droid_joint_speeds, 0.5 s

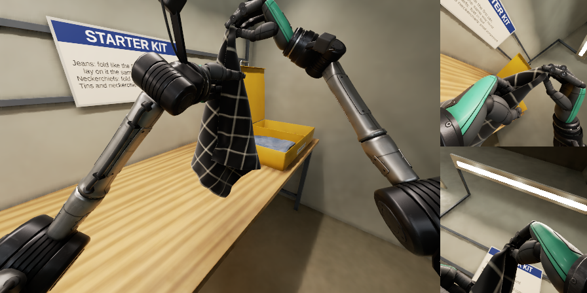R joints 92 18 -27 63 129 -46 -50, 617 -28 1423, 27 95 -18, 7 17 98, 0, tips 14 44 123, 22 54 126, 4 53 124, -13 48 121, -27 50 109. L joints 77 15 -37 111 14 -72 127, 580 -35 1320, 55 -84 0, -84 -55 0, 22, tips 15 -28 124, 21 -65 125, 4 -65 125, -13 -66 121, -27 -68 109. Torso joints 225. Base. Head 0 14. Camera 162 0 1312, 92 0 -38, 0 -100 0

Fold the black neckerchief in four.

[0.00, 0.00, 0.00, 0.00, 0.00, 0.00, 0.00, 1.00, 0.000, 0.000, 0.000, 0.000, 0.000, 0.000, 0.000, 0.000, 0.000, 0.000, 0.000, 0.000, 0.000, 0.000, 0.000, 0.00, 0.00, 0.00, 0.00, 0.00, 0.00, 0.00, 0.77, 0.000, 0.000, 0.000, 0.000, 0.000, 0.000, 0.000, 0.000, 0.000, 0.000, 0.000, 0.000, 0.000, 0.000, 0.000, 0.000, 0.000, 0.000, 0.000, 0.00, 0.00]
